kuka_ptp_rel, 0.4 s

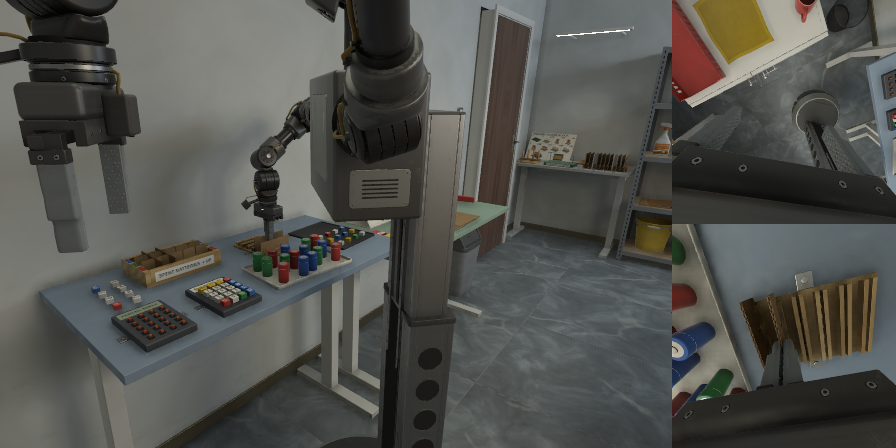R joints 80 91 -121 118 -52 -17 -109, 245 -542 59, 0 0 -100, 63 -78 0, 2. L joints -16 133 17 111 -69 36 130, 415 480 434, 0 0 -100, 0 -100 0, 110. Torso joints 870. Base. Camera 258 890 545, -17 -94 -30, -98 18 1

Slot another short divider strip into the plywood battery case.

R: PTP_REL {A1 5.37, A2 0.99, A3 10.97, A4 4.82, A5 -16.50, A6 5.39, A7 11.33}
R: GRIP(0.0)
L: PTP_REL {A1 -0.58, A2 0.30, A3 0.18, A4 -0.43, A5 0.20, A6 0.11, A7 -0.01}
